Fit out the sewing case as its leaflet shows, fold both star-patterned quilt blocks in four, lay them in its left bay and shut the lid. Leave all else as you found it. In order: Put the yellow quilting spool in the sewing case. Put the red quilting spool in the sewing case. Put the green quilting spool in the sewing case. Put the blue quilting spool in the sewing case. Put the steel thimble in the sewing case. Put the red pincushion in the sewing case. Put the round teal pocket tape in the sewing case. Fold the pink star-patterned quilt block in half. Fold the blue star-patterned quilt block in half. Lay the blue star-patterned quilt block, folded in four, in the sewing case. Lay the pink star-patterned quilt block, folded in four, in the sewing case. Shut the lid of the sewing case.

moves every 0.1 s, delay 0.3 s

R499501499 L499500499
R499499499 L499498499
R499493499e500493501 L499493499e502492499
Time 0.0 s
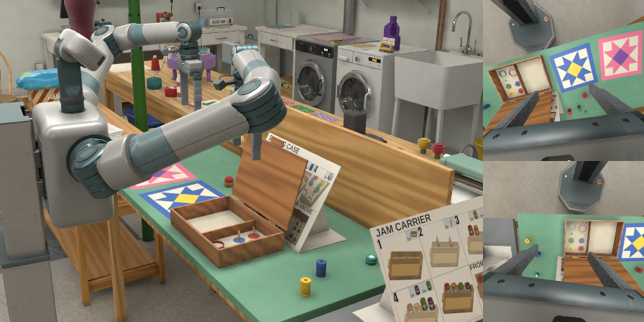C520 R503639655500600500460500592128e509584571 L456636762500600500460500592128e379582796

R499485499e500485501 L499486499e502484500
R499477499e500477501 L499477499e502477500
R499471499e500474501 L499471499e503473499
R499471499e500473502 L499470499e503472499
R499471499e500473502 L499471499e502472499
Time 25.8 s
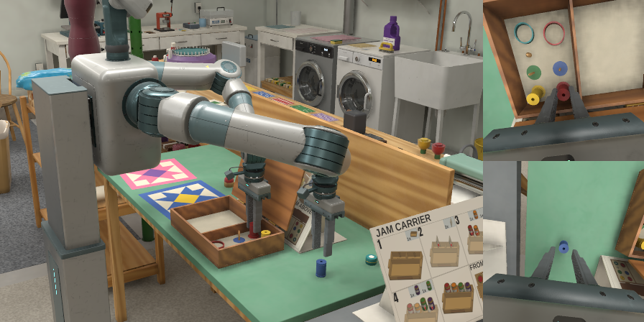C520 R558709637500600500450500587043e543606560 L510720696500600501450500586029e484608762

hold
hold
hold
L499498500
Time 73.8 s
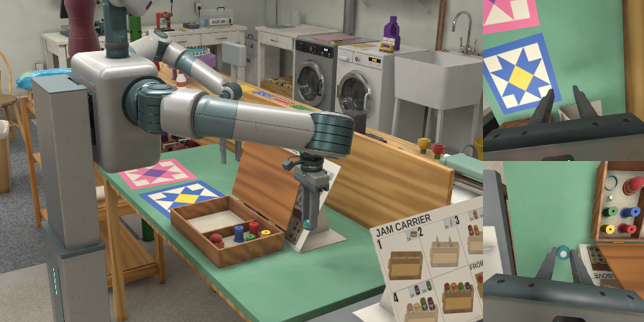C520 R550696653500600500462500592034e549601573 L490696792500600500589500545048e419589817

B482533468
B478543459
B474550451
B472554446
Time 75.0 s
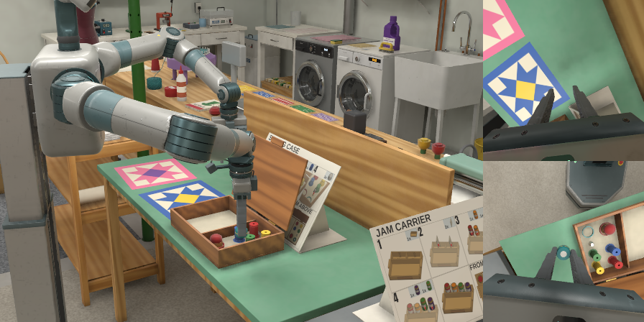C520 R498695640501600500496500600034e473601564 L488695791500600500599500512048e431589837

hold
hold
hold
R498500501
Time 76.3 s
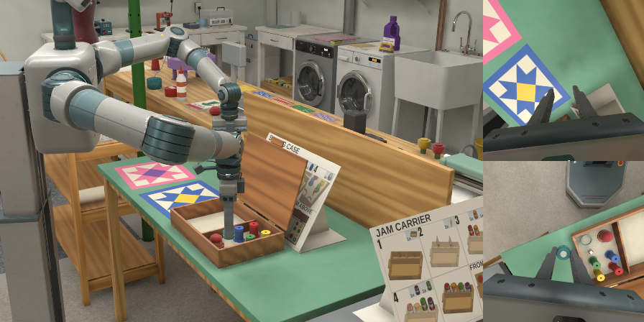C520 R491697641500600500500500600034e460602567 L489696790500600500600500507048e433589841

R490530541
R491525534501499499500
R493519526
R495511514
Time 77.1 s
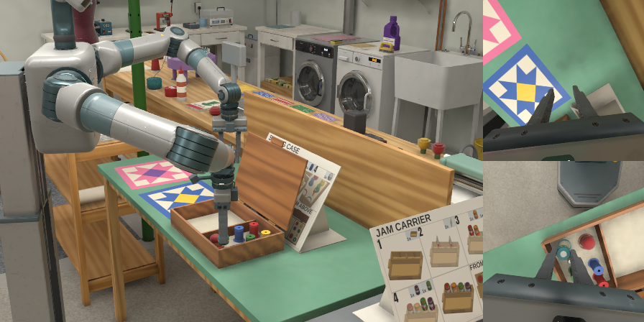C520 R486712661500600500500500600034e471613583 L489696791500600500600500507048e433589841

R500507500e502500503
R500515501e503504506
R500522501
R499524500
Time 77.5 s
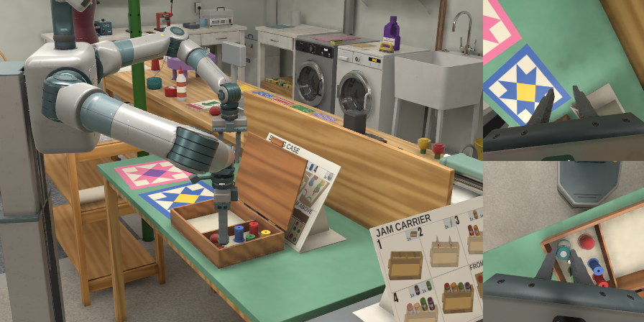C520 R486712661500600500500500600034e471613583 L489696791500600500600500507048e433589841

R499524500
R499521500
R499514500
hold
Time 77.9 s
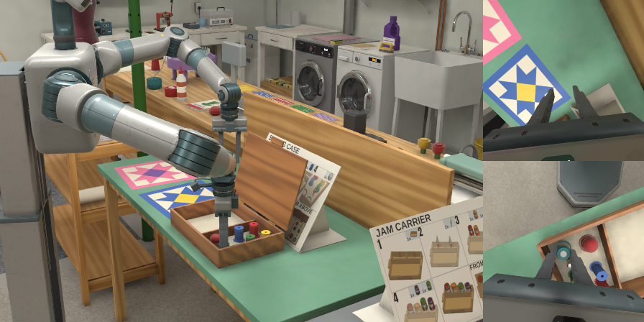C520 R487719661500600500500500600034e472616585 L489696791500600500600500507048e433589841

R499502499
hold
hold
R499501500500500500511
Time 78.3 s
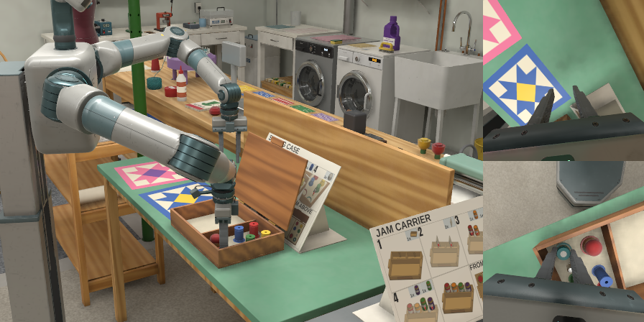C520 R487723661500600500500500600034e472619586 L489696791500600500600500507048e433589841

hold
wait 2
R499499500
R499489501
R500478502500501500500
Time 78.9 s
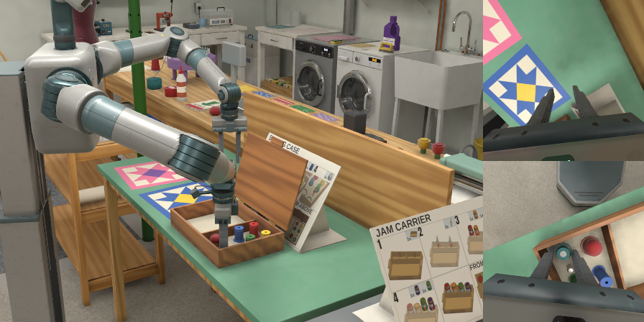C520 R486723661500600500500500600045e472619586 L489696791500600500600500507048e433589841

R502470507500504500500
R503469512500509500500
R504474515500514500500
R504481515500519500500
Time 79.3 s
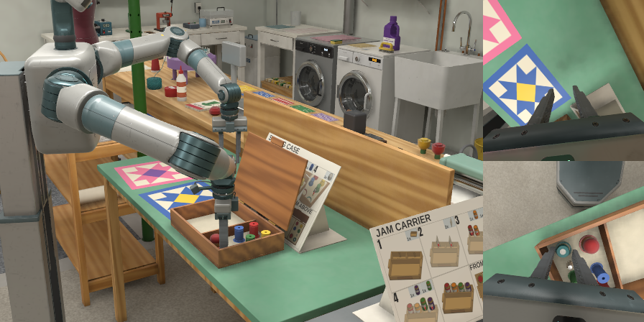C520 R487719662500600500500500600045e472618586 L489696790500600500600500507048e433589841

R505487515500521500500
R505490516500522500500
R506491518500522500500e509498517
R506492518500522500500e509498518
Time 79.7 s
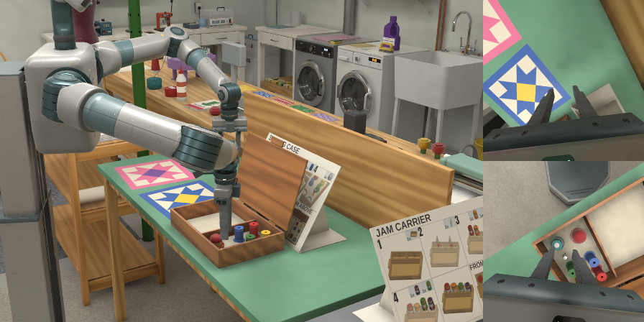C520 R488710667500600500518500598045e474614588 L489696791500600500600500507048e433589841

R507493519500522500500e508499516
R507493519500522500500e508500517
R506493520500522500500
R507493520500522500500
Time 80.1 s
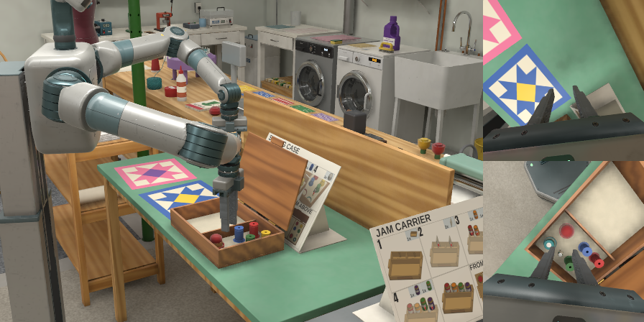C520 R491706674500600500547500588045e477613594 L489696791500600500600500507048e433589841

R507493520500522500500
R506493519501522499500
R506493519501522499500
R506492519500522499500
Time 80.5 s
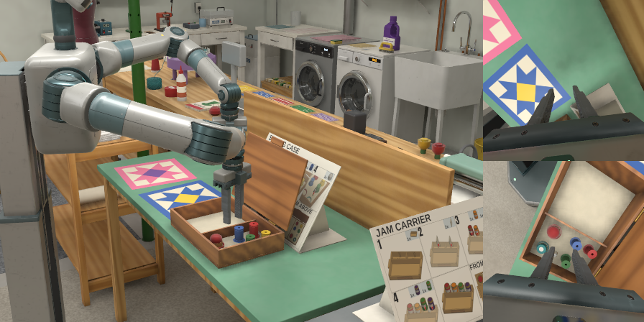C520 R493704680499600500567501574045e479614599 L489696791500600500600500507048e433589841

R507493519500522500500
R507493520500522500500
R507493519500522500500
R506493519500521500500
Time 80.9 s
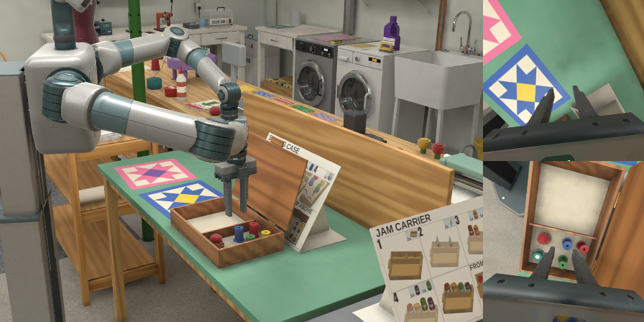C520 R496701687500600500584500553045e481614605 L489696791500600500600500507048e433589841

R506493519500521500500
R506493519501521500500
R505494516500519499500
R504495512500514499500
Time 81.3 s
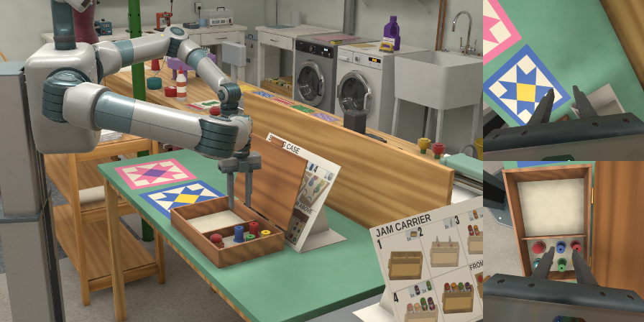C520 R499698695499600500597501526045e484615613 L489696791500600500600500507048e433589841

R502497507500508499500
hold
hold
hold
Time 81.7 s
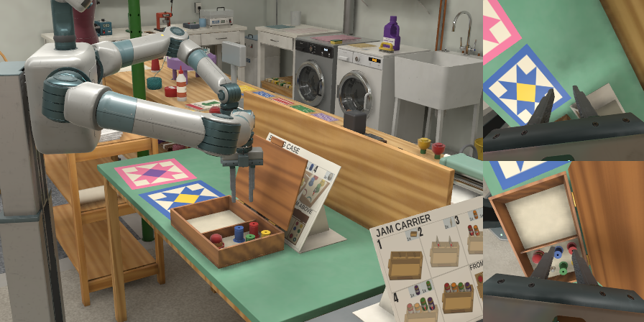C520 R501696700500600500600500508045e485615617 L489696791500600500600500507048e433589841

hold
B495505506
B487513516
R497499501500500500500 B478521526
B470529535
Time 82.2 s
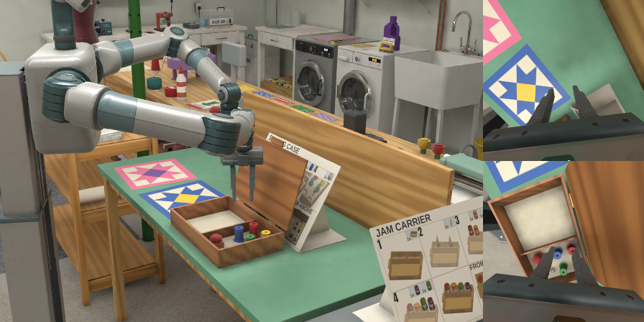C520 R501696700500600500600500507045e485615618 L488696791500600500600500507048e433589841

B462536544
B457540550
B454542553
B454543554
